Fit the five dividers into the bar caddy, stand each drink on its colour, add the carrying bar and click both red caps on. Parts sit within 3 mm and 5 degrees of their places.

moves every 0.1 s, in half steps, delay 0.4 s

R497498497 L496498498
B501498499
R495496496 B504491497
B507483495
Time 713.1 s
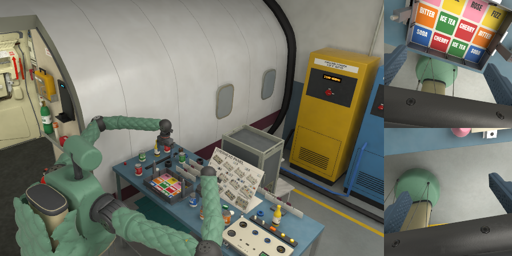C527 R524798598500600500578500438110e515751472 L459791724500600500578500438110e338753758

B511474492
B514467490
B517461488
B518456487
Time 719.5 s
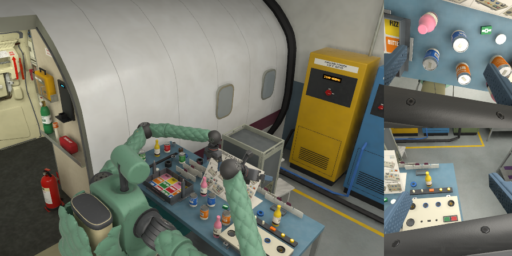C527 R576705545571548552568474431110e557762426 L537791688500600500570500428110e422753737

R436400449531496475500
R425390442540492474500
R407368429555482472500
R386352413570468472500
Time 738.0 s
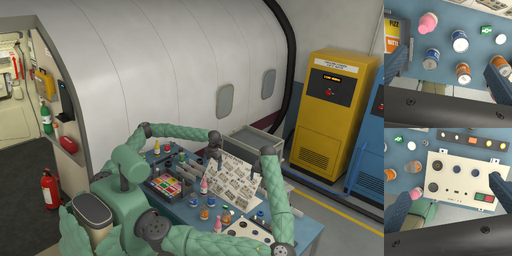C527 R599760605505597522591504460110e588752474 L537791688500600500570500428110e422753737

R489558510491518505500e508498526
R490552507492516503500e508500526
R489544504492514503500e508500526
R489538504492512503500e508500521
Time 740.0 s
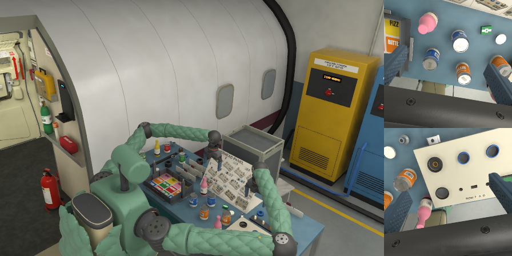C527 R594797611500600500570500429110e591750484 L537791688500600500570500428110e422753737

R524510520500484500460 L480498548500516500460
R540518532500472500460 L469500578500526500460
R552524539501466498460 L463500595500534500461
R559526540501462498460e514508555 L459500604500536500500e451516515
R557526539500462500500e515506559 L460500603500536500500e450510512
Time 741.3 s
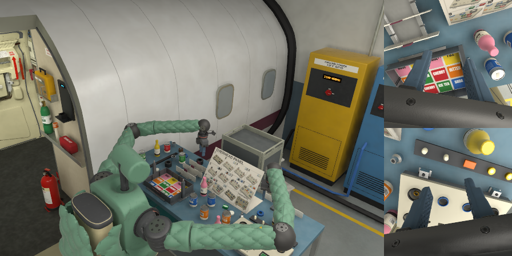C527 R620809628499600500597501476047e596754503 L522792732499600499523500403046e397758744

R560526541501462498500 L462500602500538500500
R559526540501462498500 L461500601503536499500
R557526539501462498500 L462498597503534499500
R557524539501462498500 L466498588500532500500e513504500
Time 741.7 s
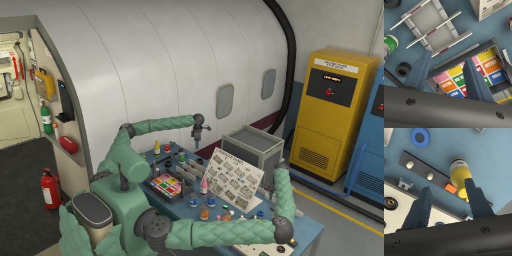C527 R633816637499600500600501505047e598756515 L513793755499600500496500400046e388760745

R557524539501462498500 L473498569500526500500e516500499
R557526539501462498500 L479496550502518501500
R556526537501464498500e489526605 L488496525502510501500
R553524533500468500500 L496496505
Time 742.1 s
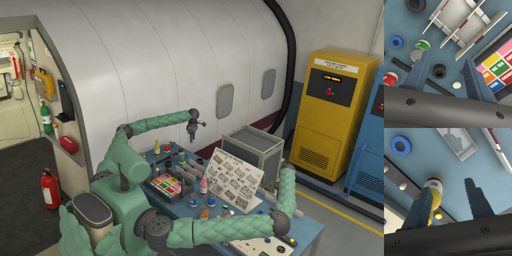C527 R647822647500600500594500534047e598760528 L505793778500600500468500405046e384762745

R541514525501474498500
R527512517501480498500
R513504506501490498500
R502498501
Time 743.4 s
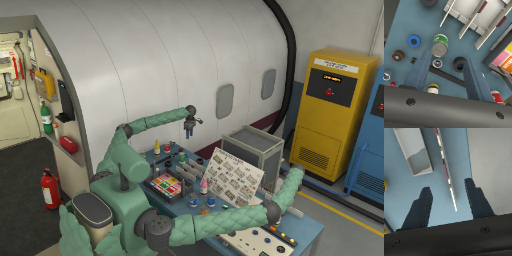C527 R667832661500600500570500571047e596767554 L501794790499600500454500411046e383761745

R494514499
R490534502
R489552504
R489560506e491540544
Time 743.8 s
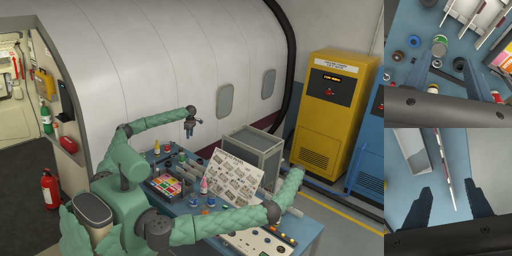C527 R667832660500600500571500571047e596767554 L501793789499600500454500411046e383761745

R492548503e490532542
R496530498
R495516496
R497508497
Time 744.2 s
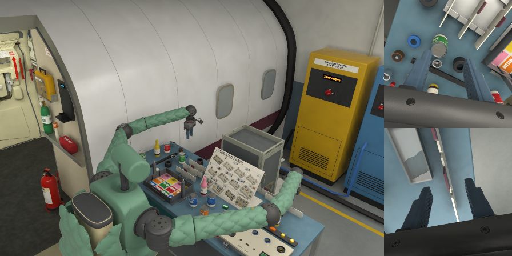C527 R666841662500600500571500571047e596771554 L501793789499600500454500411046e383761745

hold
hold
R499496497500500500460
R499496497500500500460
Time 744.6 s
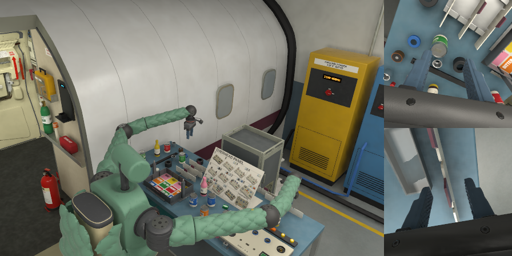C527 R665848662500600500571500571047e596774555 L501793789499600500454500411046e383761745

R499496497500500500460
R497496497500500500472
hold
hold
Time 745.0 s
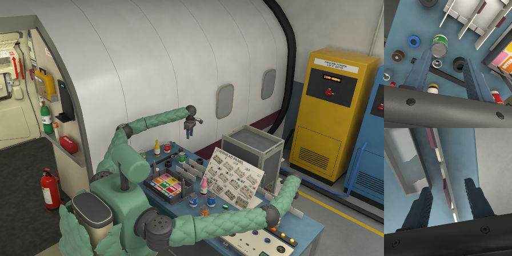C527 R665848662500600500571500571038e596775555 L501793789499600500454500411046e383761745

hold
hold
R499472497
R499440497
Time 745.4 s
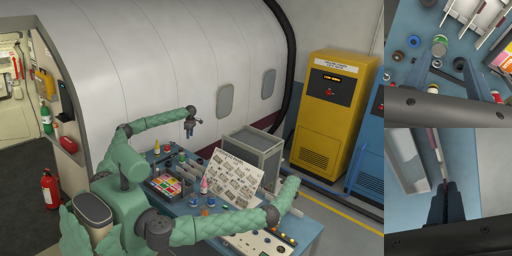C527 R665848662500600500571500571002e596775555 L501793789499600500454500411046e383761745

R499406497e491470529
R497386497e490460531
R492374498e490456533
R487378500e488460532
R477382503e489462530
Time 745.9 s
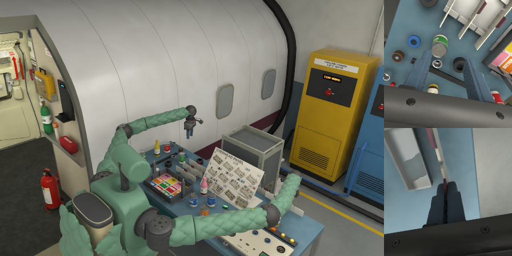C527 R665842662500600500571500571002e596772554 L501794789499600500454499411046e383761745

R464386506e488460527
R450390508e487458523
R436396510e487458518
R422406513
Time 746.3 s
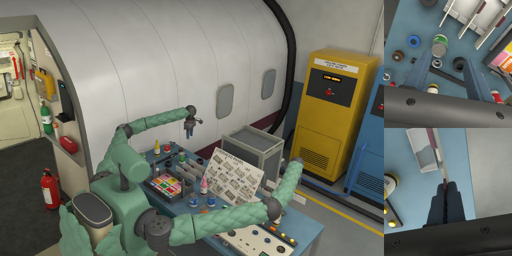C527 R664817662500600500571500571002e595760553 L501793789499600500454500411046e383761745

R412414515
R403426520
R398438521e489474524
R393450522e489476524
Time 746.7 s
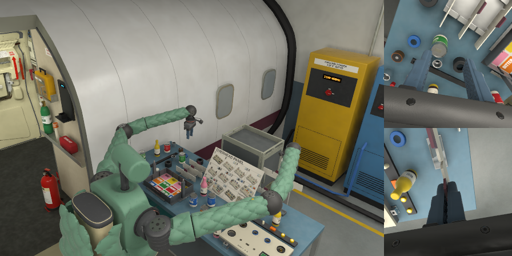C527 R653793664500600500571500571002e594748550 L501793789499600500454499411046e383761745

R389454522e490484522
R384464522e490486526
R386470523e489484530
R382474523
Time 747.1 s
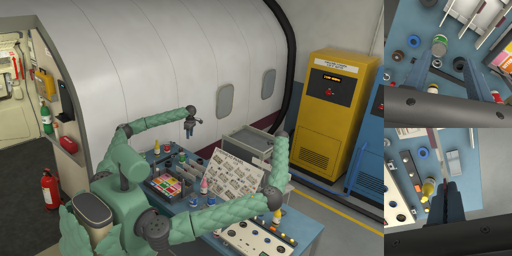C527 R633777669501600500571500571002e592740548 L501793789499600500454500411046e383761745

R382478523
R384484524e487492543
R382488523e486490546
R383492521e486492546
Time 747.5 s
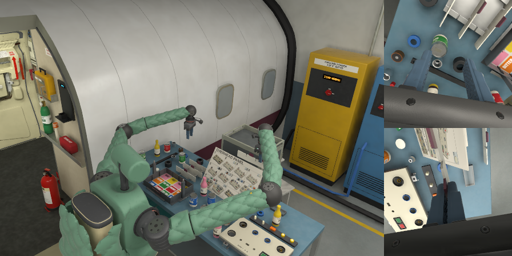C527 R608769674501600500571500571002e591734549 L501793789499600500454500411046e383761745

R383494521e484494550
R382496523e481494555
R382498523e480494559
R380500522e478494563
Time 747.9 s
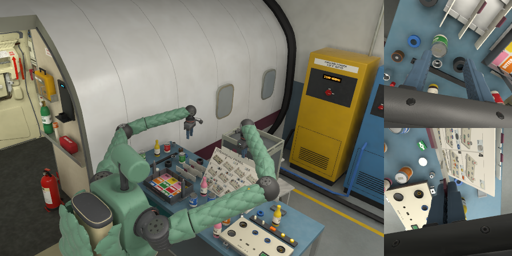C527 R582766680501600500571500571002e588730554 L501794789499600500454499411046e383761745

R380502522502502501500e475496565
R382506523e474500567
R386510523e470500570
R387514521e468498571
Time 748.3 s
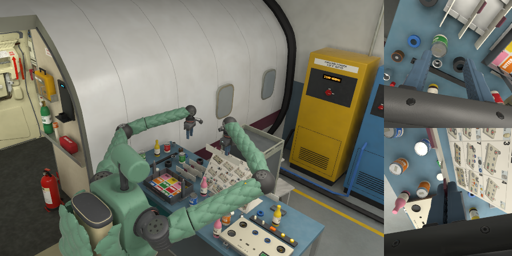C527 R556766685501600500571500571002e584726562 L501793789499600500454500411046e383761745

R385518520e466504575
R383524521e462506577
R384532522e460510578
R392538521e461516577
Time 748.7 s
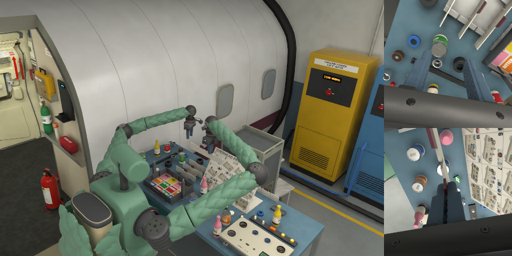C527 R530768691501600500571499570002e578723574 L501793789499600500454500411046e384761745

R397544519e461522577
R402554517e459526576
R402566517e459534576
R414574516e461538570
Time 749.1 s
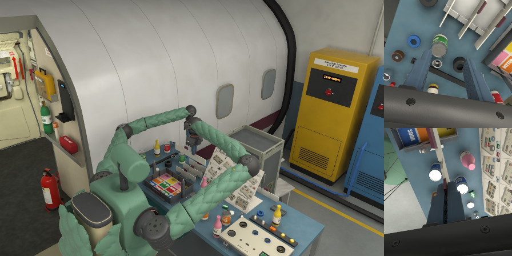C527 R504774696501600500571499570002e570722588 L501793789499600500454500411046e384761745

R425584514e465546567
R436598510e468558565
R451602506e475562555
R466604502e484566545
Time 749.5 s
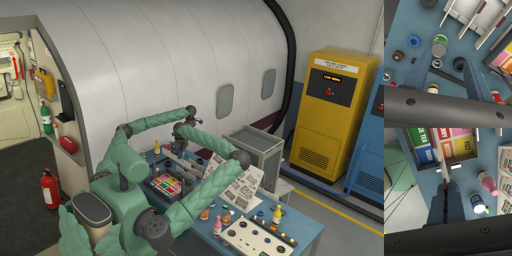C527 R482787701500600500571500570002e561725603 L501794789499600500454500411046e384761745

R478596501e488562536
R487580499e491556529
R495558498e495546520
R498526499e496528514
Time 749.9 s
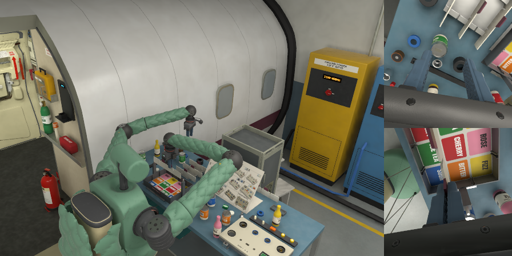C527 R467809704500600500571500570002e555734615 L501794789499600500454500411046e384761745

hold
hold
hold
hold
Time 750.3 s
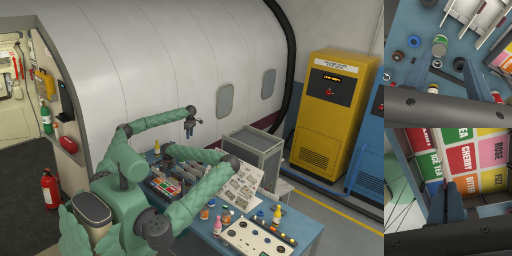C527 R464827705500600500571500570002e553743620 L501793789499600500454500411046e384761745

hold
R502496496
hold
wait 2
R498518495
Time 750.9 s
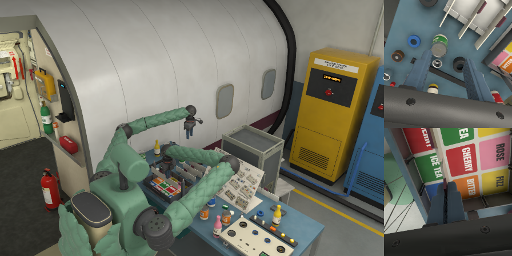C527 R464828705500600500571500570002e553743620 L501793789499600500454500411046e384761745

R497540492497500501500
R498540495
R499528497
R500530496e495526511
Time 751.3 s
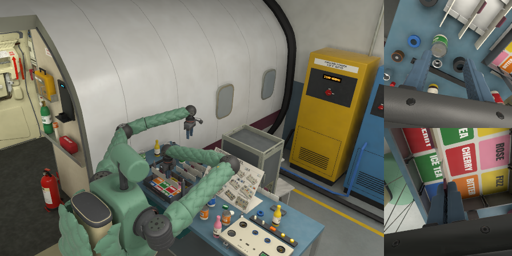C527 R464828705500600501571499570002e553743620 L501793789499600500454500411046e384761745

R500538496e495528511
R499540497
R499536497
R499526497
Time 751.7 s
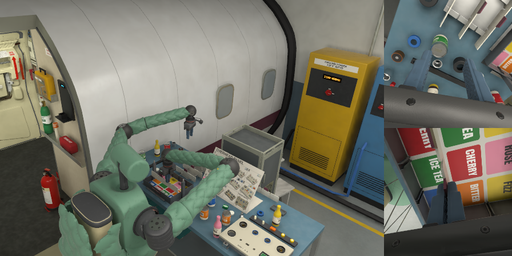C527 R464837705500600499571501570002e554749621 L501794789499600500454499411046e384761745

R499514497
hold
R500498496
R500498496501500498500
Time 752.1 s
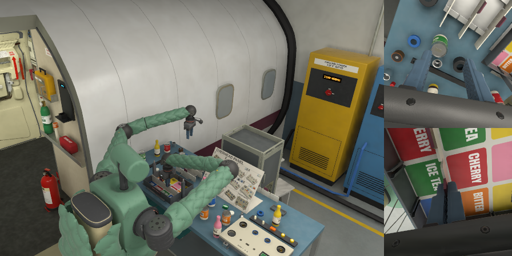C527 R464846705500600499571501570002e553753623 L501793789499600500454500411046e384761745

hold
hold
R499498497500500500514
hold
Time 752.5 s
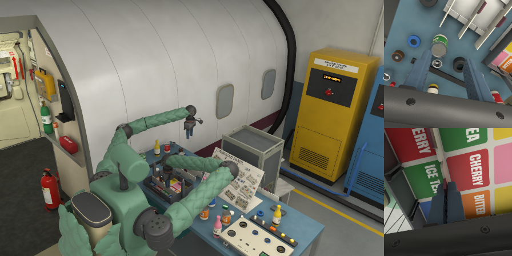C527 R464847705500600500571501570002e553755623 L501793789499600500454500411046e384761745

hold
hold
R501492498
R501472498
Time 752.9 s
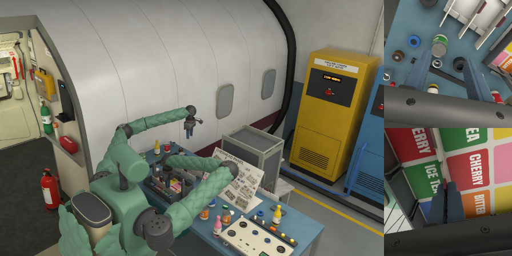C527 R464847704500600500571500570004e553754623 L501793789499600500454500411046e384761745

R500446496e499482497
R502418495e499466493
R506396496501500503500e505458485
R512386497
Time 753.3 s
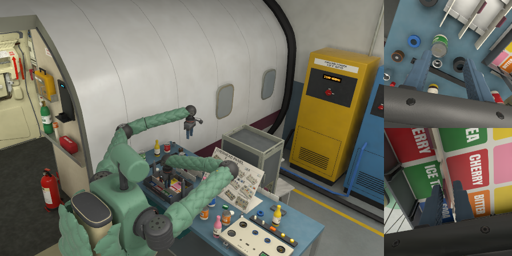C527 R464847705500600500571500570016e553754623 L501793789499600500454500411046e384761745

R520388494502500501530
R529394494502500501500e516464470
R540396494501500503500e518464466
R552398493501500503500e522468462
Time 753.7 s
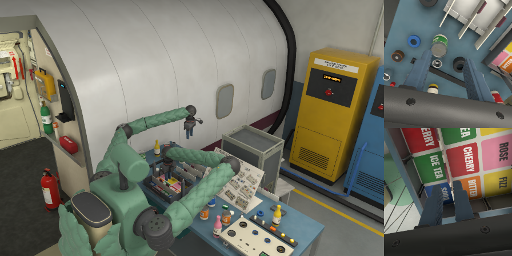C527 R465828704499600500571500570016e554745620 L501793789499600500454500411046e384761745

R561406491
R571416489502500501500
R578424487504500502500
R586432489e532494453
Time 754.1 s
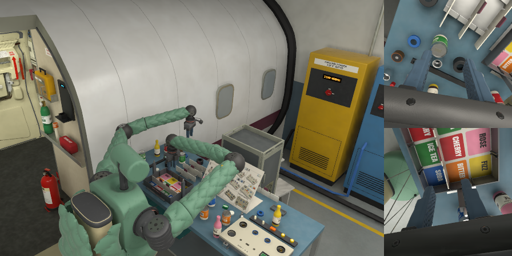C527 R472805704498600502571500570046e558734612 L501794789499600500454500411046e384761745

R592440487502500501500e530496454
R598446488501500503500e532504455
R601456485501500503500e533512458
R604464484502500501500e532516460
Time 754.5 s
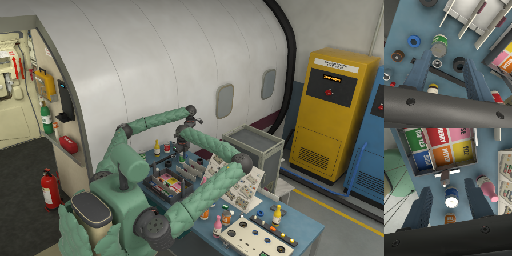C527 R489787702497600504571500570046e565728600 L501793789499600500454500411046e384761745

R608468485502500501500e529518460
R608474485502500501500e526518463
R610478486502500501500e524520467
R606484485502500501500e522524471
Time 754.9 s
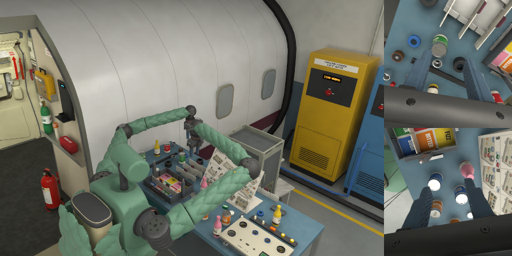C527 R510776700495600505571501570046e573726587 L501793789499600500454500411046e384761745

R606488485502500501500e521524474
R610492484502500501500e520526476
R610494484504500502500e517526481
R610498484e516530485
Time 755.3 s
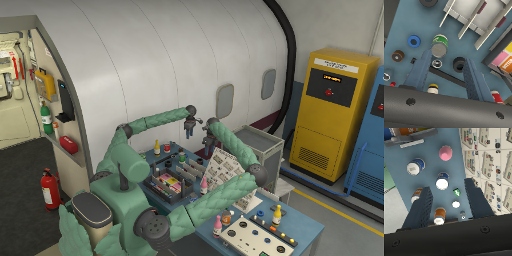C527 R535772697494600506571501570046e580728576 L501793789499600500454500411046e384761745

R608500485502500501500e511528494
R608502485502500501500e510526498
R606504485e508526502
R608508485502500501500e507528503
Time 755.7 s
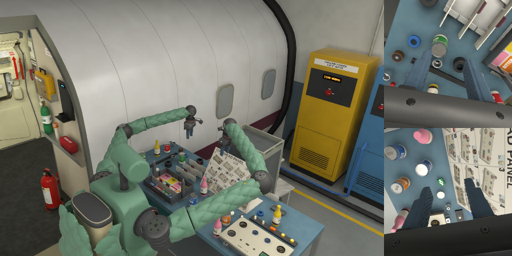C527 R559771695492599508571500570046e585732567 L501793789499600500454500411046e383761745

R608512485504500502500e506528507
R606518485e505532513
R606524485502500501500e502532519
R603528486e501534522
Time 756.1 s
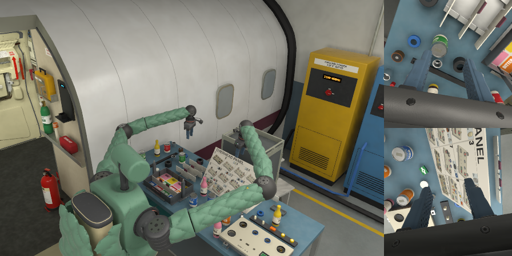C527 R583772692491599508571501571046e588736562 L501793789499600500454500411046e383761745

R603534486504502502500e501536527
R599542486
R597548485503500499500
R590562486503500499500
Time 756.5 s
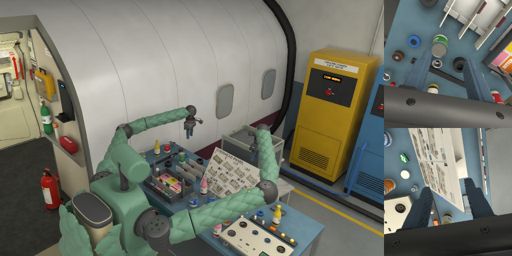C527 R607777690489599510571501571046e590741560 L501793789499600500454500411046e383761745

R582568489502500501500e493546549
R573580489502500501500e492548551
R563584492502500501500
R552596491502500501500
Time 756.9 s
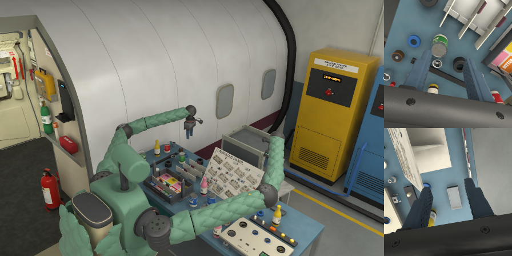C527 R629787687488599512571500570046e591748561 L501793789499600500454500411046e383761745

R539598491504500500500
R527598493e491564538
R518592495502500501500e486556544
R508576497e485548544
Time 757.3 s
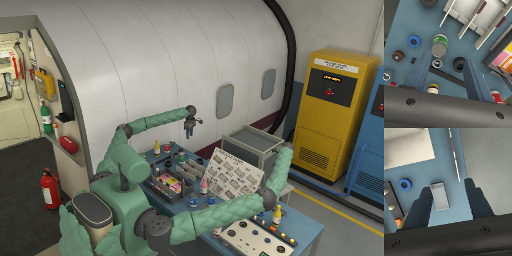C527 R645806686486598513571501570046e591757565 L501793789499600500454500411046e383761745

R502554496502500501500
R499524497
hold
hold
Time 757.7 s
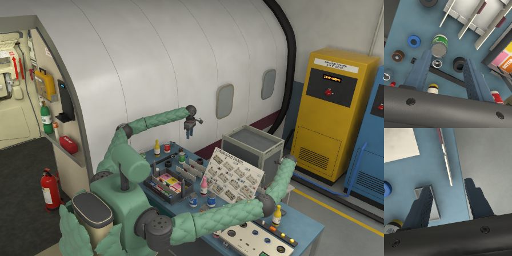C527 R651827685485598514571500571046e592768567 L501793789499600500454500411046e383761745

hold
R489516506
R480536515
R476556518500502500500
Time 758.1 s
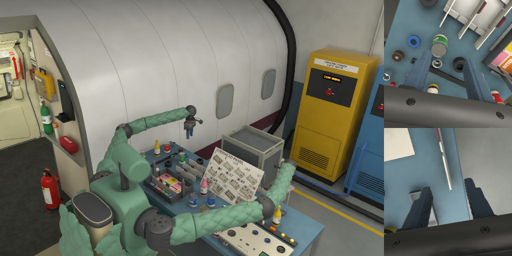C527 R651833685485598515571500571046e592772567 L501793789499600500454500411046e383761745

R477562516
R485554509e481536542
R496532500
R498512495
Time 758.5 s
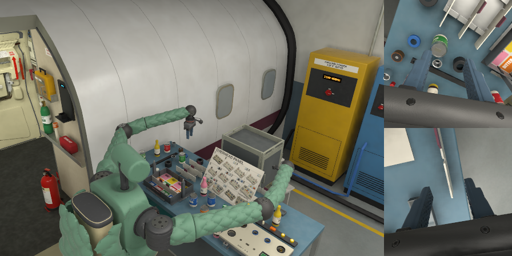C527 R648838688485598515571500570046e592774568 L501793789499600500454500411046e383761745

R498506495
hold
hold
R499498497500500500460
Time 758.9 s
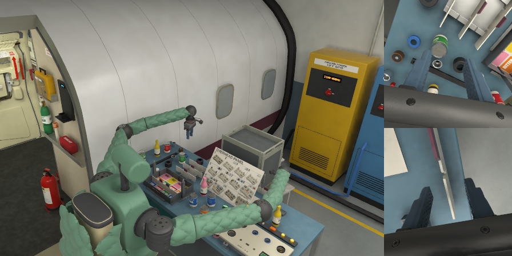C527 R646849690485598515572500570046e591779570 L501794789499600500454499411046e383761745

R499498497500500500460
R499496497500500500460
R499496497500500500477
hold
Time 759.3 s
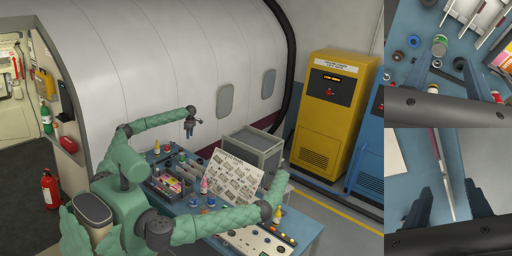C527 R646850690485598515572500570046e591780570 L501793789499600500454500411046e383761745

hold
hold
hold
hold
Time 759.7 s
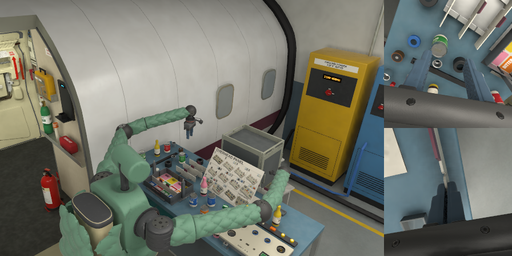C527 R646850690485598515571500570002e591780571 L501793789499600500454500411046e383761745

R498496495
hold
R498496495
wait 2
R499474497
R497448497
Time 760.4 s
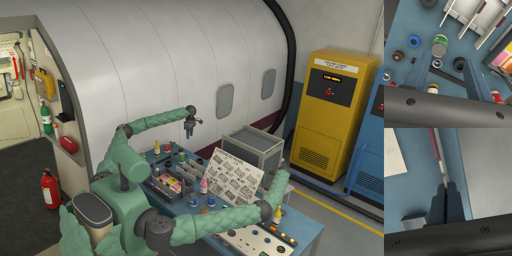C527 R646850690485598515571500570002e591780570 L501793789499600500454500411046e383761745

R495416496e490472526
R494396495e490460531
R490388498e489462530
R485388500e487464529
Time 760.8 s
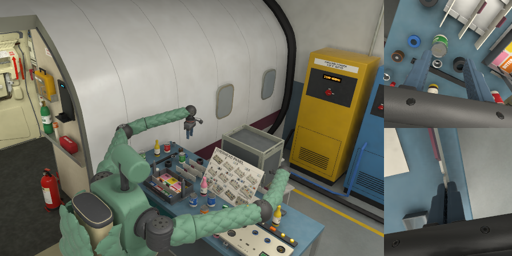C527 R645846690485598515571500570002e591779570 L501794789499600500454499411046e383761745

R478392501e487458529
R471396500
R462396500
R456400500
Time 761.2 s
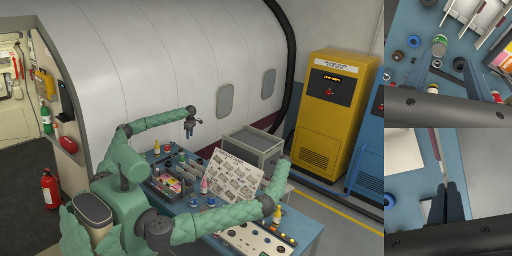C527 R644825690486598515572500570002e592769568 L501793789499600500454500411046e383761745

R445404501e488462521
R437412502e487462518
R429418505e487468518
R421426505
